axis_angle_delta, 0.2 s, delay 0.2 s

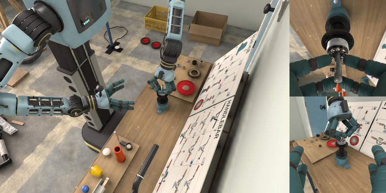R 320 -133 173, 63 76 -17, 77 -64 -1, 112, tips 19 -66 131, 19 66 131, -19 66 131, -19 -66 131. L 437 -38 136, -6 -43 -90, 99 -14 0, 15, tips 19 15 110, 19 -16 110, -19 -9 105, -19 9 106. Base. Camera 706 -572 905, -33 51 -80, 88 48 -7

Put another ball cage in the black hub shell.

right position: 0.0 0.0 0.0; thumb: 0.0 0.0 0.0; index: 0.0 0.0 0.0; middle: 0.0 0.0 0.0; ring: 0.0 0.0 0.0
left position: 0.0 0.0 -0.9; gripper: 0.0; thumb: 0.0 -0.5 -0.3; index: 0.0 0.9 -0.6; middle: 0.0 0.1 0.0; ring: 0.0 0.0 0.0
base: 0.0 0.0 0.0
